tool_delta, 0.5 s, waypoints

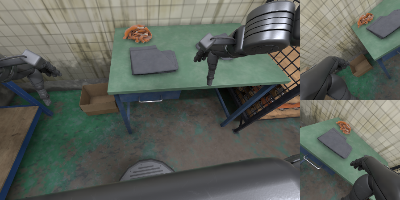R 189 329 344, 0 100 0, -15 0 99, 96, tips 15 -12 123, 21 106 124, 4 106 125, -13 107 122, -28 104 102. L -315 331 269, 0 100 0, 15 0 -99, 96, tips 15 12 123, 21 -106 124, 4 -106 125, -13 -107 122, -28 -104 102. Base. Head -9 56. Camera 1424, 0 84 55, 100 0 0

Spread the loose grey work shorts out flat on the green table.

R500500500 L500500500 B589366486
